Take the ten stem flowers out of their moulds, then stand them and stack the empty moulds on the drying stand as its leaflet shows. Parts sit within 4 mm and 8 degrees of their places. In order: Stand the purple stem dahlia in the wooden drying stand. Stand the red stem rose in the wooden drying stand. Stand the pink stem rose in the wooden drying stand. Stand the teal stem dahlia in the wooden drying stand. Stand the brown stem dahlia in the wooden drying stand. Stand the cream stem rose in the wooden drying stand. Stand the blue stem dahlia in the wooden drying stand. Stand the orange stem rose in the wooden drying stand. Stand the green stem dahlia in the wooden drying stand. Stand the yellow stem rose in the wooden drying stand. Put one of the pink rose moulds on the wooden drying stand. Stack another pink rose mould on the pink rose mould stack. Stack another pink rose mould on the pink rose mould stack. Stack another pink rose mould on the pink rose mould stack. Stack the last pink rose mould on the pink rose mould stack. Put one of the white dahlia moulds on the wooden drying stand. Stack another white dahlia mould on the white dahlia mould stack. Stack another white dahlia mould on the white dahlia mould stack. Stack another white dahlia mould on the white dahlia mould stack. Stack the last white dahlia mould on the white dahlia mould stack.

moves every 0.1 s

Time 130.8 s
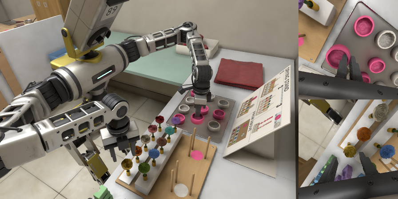C536 R474635355500600500593500536054e418573309 L550649421499600500519500598008e545578491

R480466476500493500500 L497456468500510501500
R475473469500491500540 L497459466500510501500
R474477467500490500540 L498468460500510500500
R474478467500489500540 L497477455501511500500
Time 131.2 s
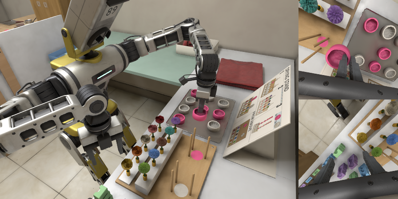C536 R463621343501600500588499548087e399574309 L549631405499600500534500594008e545570477

R475479468500490501523 L497489453501511501500
R477482471500491501500 L497497455500510501500
R483487479500493500500 L497501466499507500500e497500466
R489491486499496500500 L498501477499505500500e497500478
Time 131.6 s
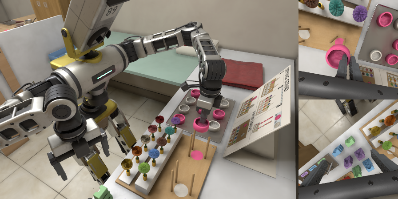C536 R453614331501600501581499559110e386578311 L546629387497600502548500588008e544569458

R495495493 L500501489e498499488
hold
R500500500
hold
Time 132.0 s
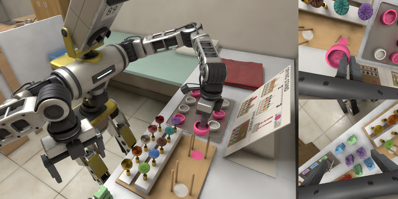C536 R452612329500600500580500560110e385579312 L546629384497600501550500587008e543569455

L500501500
L500509500
L500519500
L500527501
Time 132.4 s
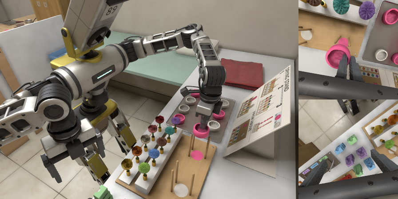C536 R452612329500600500580500560110e385579312 L546633384498600501550500587008e544571455

L500533501
L501540500
L500546500
L500545500
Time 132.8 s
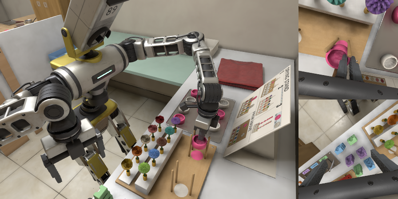C536 R452612329500600500580500560110e385579312 L546651384497600501549500587008e546580454

L500540500
L500529500
L500518500500500500512e499505495
Re499498501 L500508500e500500497
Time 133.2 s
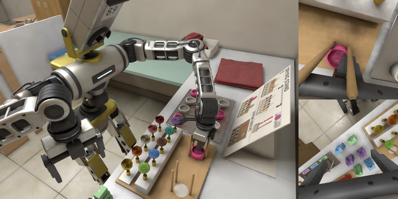C536 R452612329500600500580500560110e385579312 L546664384497600501549500587019e546586452

L500502500e500500498
hold
L500499500
L500490500
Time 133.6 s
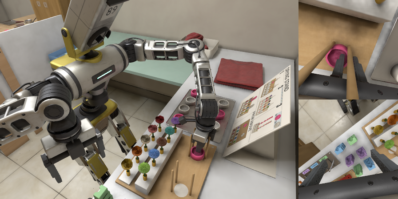C536 R452612329500600500580500560110e385578312 L546664384497600501549500587020e546586451

L500480500
L500467500
L500457500
L500451500
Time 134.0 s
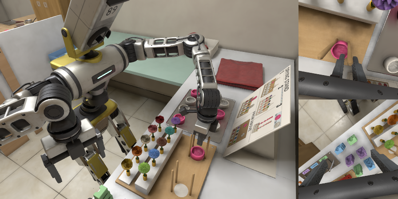C536 R452612329500600500580500560110e385578312 L547651384498600501549500587020e545579454

L499450503
L495459516500497500500
L490472532500494499500
L487486543500492500500
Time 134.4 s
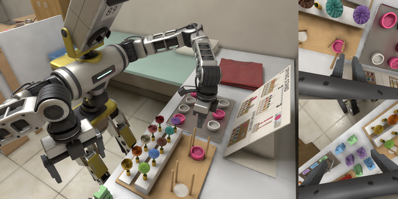C536 R452612329500600500580500560110e385578312 L544633391498600501546500589020e545571463

L486496548500491500500e498493547
L486502550500491500500
L485504551500491500500
L485511549501490500500
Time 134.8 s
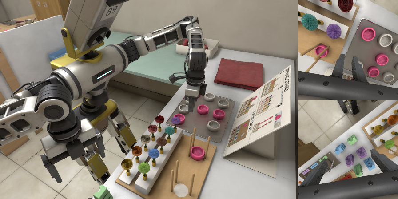C536 R452612329500600500580500560110e385578312 L539632413499600500533501594020e544570485

L487520546501490500500
L488531540501491500500
L490538534500492499500
L492539528500492499500e491517526
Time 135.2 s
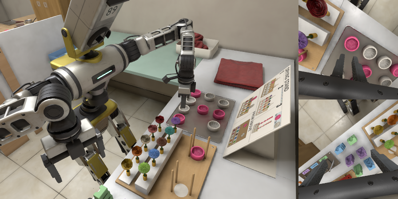C536 R452612329500600500580500560110e385578312 L534645431500600500520500598020e540578502

L493537524500493500500e492515519
L495530515500496500500
L497522507
L499511502
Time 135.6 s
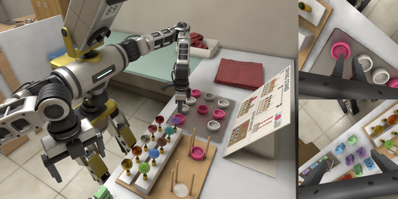C536 R452612329500600500580500560110e384578312 L532658438500600500513500599020e538584508

L500503500
L501500500
hold
L500501500
L500509500
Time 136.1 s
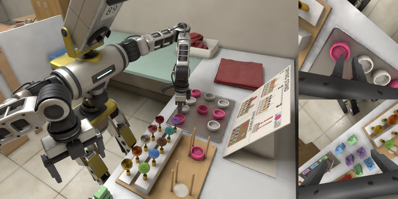C536 R452612329500600500580500560110e384578312 L532660438500600500513500599020e539584508

L500517500
L500517500
L499514500
L500508500500499500500
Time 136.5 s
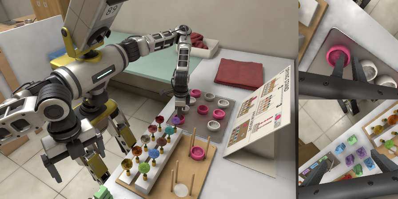C536 R452612329500600500580500560110e384578312 L532667439500600500513500599020e540586506

hold
L500500500500500500500
L500500500500500500487
hold
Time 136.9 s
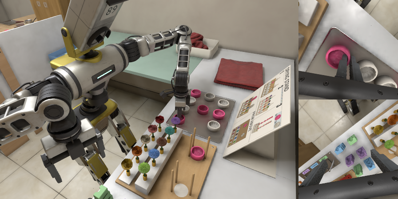C536 R452612329500600500580500560110e384578312 L532667439500600500512500599008e540586506

hold
hold
L500498500500500500497
L500490500
L501479498500501500500
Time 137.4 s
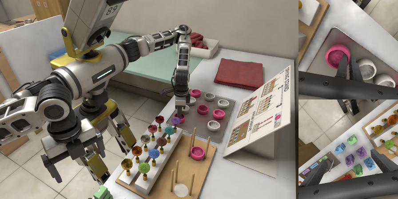C536 R452612329500600500580500560110e384578312 L532665439500600500512500599008e539586506

L502466493500502500500
L504456487500504500500e501481493
L505452481500505501500e504478485
L506452477501506501500e506477480
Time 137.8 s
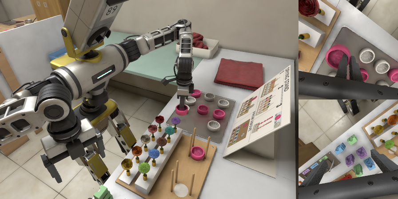C536 R452612329500600500580500560110e385578312 L534644432499600500519500598008e540579504

L508454472501507501500e507476474
L510459467500508500500
L512471459500509500500
L514484452500510501500
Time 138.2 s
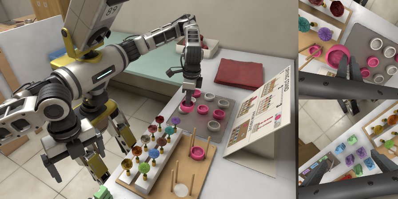C536 R452612329500600500580500560110e385578312 L538629416499600501531500595008e543569490

L516495448500510501500
L516500448500509500500
L515502450500509500500e502499450
L514502454499508500500e499501454
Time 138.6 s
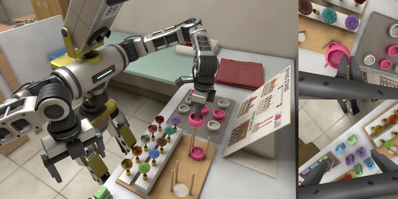C536 R452612329500600500580500560110e385578312 L544628393498600502545499589008e545568466

L511502464499506500500e497502465
L508502476500504500500
L505502489
L502501497
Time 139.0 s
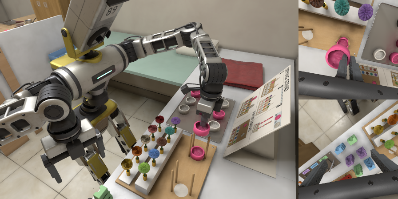C536 R452612329500600500580500560110e385578312 L546629384497600502549500587008e543569455

L501500500499500499500
hold
L500501500
L500508501
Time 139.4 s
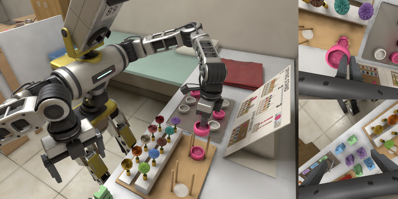C536 R452612329500600500580500560110e385578312 L546629384498600501549500587008e543569455

L500516501
L500522501
L500526500
L500533500
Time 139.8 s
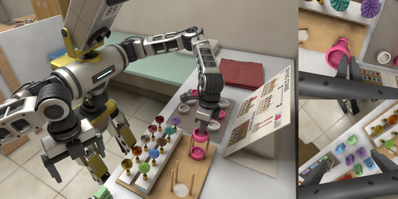C536 R452612329500600500580500560110e385578312 L547640384498600501549500587008e544573455

L500539500
L500538500
L500532500
L500523500
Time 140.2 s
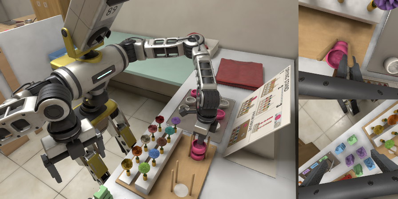C536 R452612329500600500580500560110e385578312 L546654384498600501549500587008e546581453

L500514500500500500512
L500506500
L500502500
hold
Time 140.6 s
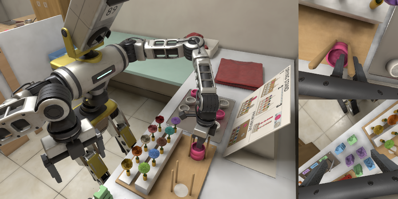C536 R452612329500600500580500560110e385578312 L546658384498600501549500587020e546583453

L500498500
L500490500
L500479500e499487503
L500466500e498481504
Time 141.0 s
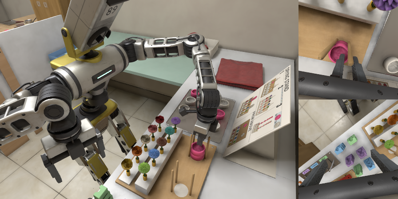C536 R452612329500600500580500560110e385578312 L546652384498600501549500587020e545580453

L501457501e497478506
L504454507
L508458516500498500500
L516475530500496500500
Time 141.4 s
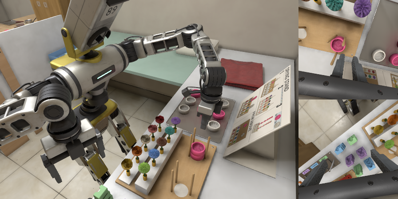C536 R452612329500600500580500560110e385578312 L549633389498600501547500588020e545571458

L523494541500495500500
L526506546500493500500
L526511546500493500500e500506540
L525516544500492500500e498507537
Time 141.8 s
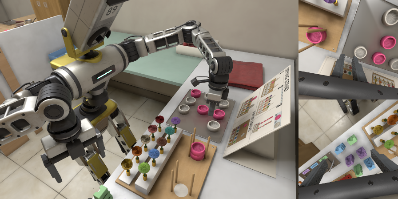C536 R452612329500600500580500560110e385578312 L560635406498600500540500592020e546573476

L524520543500491499500e497510534
L524523543501492499500e496512531
L524523542500492499500
L524523542500491499500
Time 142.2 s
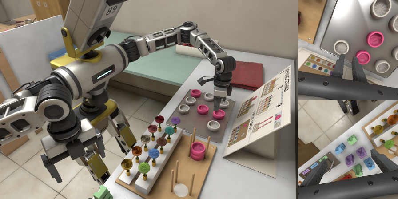C536 R452612329500600500580500560110e384578312 L572646427499600500526500597020e545578491

L523523542500491499500
L522522539500492499500
L520521535500493500500
L513520524500495500500
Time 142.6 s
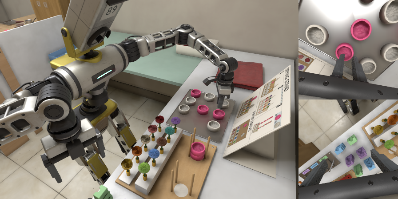C536 R452612329500600500580500560110e384578312 L581654442500600500515501599020e542584501

L506517512
L502510504501499499500
hold
L500500499500500500500
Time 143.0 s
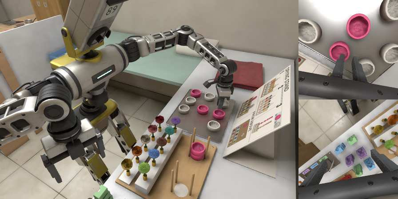C536 R452612329500600500580500560110e384578312 L583659445500600500512500599020e542585501

hold
L500501499
L499509499
L500517500
L500518500e501502497
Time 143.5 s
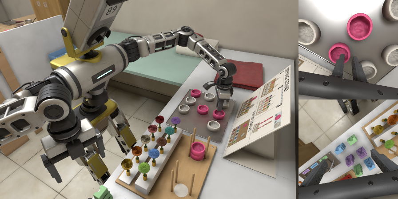C536 R452612329500600500580500560110e384578312 L583663445500600500513500599020e542587501

L500514500
L500507500
hold
hold
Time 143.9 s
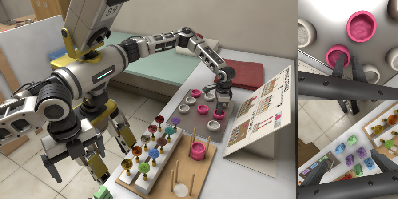C536 R452612329500600500580500560110e385578312 L583667445500600500512500599020e543587500

L500500500500500500487
hold
hold
hold
